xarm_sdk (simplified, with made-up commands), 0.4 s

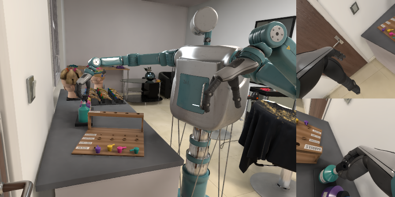R 549 -490 187, -1 1 -100, 94 34 0, 26, tips 15 26 124, 23 68 125, 6 66 125. L 438 381 338, 0 0 -100, -97 26 0, 96, tips 15 12 123, 21 -106 124, 4 -106 125. Base. Camera 928 679 476, -58 -78 -24, -81 59 6
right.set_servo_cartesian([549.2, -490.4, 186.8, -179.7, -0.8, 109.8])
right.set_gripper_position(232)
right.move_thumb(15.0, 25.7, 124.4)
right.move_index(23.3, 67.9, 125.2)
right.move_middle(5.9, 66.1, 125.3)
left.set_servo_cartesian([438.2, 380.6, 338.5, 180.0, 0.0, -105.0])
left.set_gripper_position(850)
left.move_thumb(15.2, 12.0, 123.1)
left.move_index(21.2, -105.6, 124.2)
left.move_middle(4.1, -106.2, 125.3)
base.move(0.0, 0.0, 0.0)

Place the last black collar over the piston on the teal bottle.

right.set_servo_cartesian([549.2, -491.4, 175.1, -179.8, -0.7, 109.7])
right.set_gripper_position(99)
right.move_thumb(16.0, 51.7, 115.4)
right.move_index(21.8, 54.8, 121.8)
right.move_middle(5.9, 54.1, 120.3)
left.set_servo_cartesian([438.1, 380.6, 338.7, 179.9, 0.0, -105.0])
base.move(-0.1, -0.2, 0.0)
